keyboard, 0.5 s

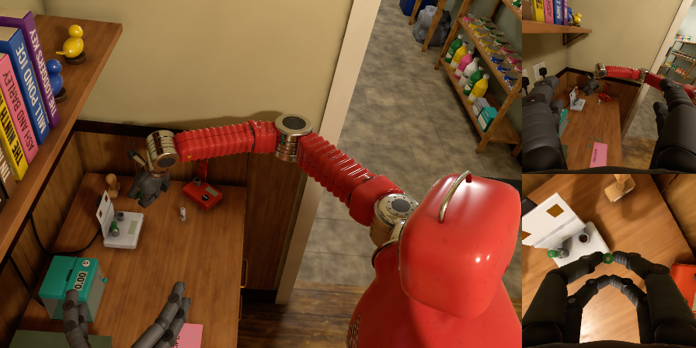R -224 943 838, -29 94 18, 53 1 85, 9, tips 18 -13 146, 18 12 146, -18 5 145, -18 -6 145. L -121 570 311, -1 7 100, 98 -20 3, 126, tips 18 74 147, 18 -74 147, -18 -74 147, -18 74 147. Camera 1814, 8 70 71, 99 -11 0

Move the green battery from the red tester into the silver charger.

R> a38 f9 s18 q12 x9
